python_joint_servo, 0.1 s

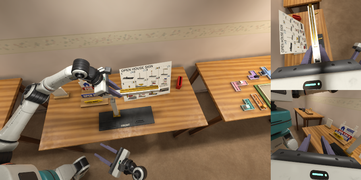R joints 65 37 -72 90 -40 68 100, 392 24 212, -41 86 -31, 90 43 1, 46. L joints 104 29 -67 63 -94 91 5, 650 169 396, 43 -27 -86, -51 -86 1, 29. Torso joints 285. Base. Camera 498 -139 1008, 33 38 -87, 78 -63 2
right.servo_j([1.142, 0.648, -1.261, 1.573, -0.697, 1.184, 1.743])
right.gripper.move(0.046)
left.servo_j([1.810, 0.505, -1.175, 1.107, -1.644, 1.591, 0.090])
left.gripper.move(0.029)
torso.move(0.285)
base.move(0.000, 0.000, 0.000)

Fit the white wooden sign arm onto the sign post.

right.servo_j([1.141, 0.649, -1.260, 1.573, -0.696, 1.184, 1.743])
left.servo_j([1.775, 0.522, -1.185, 1.143, -1.660, 1.559, 0.111])
left.gripper.move(0.000)
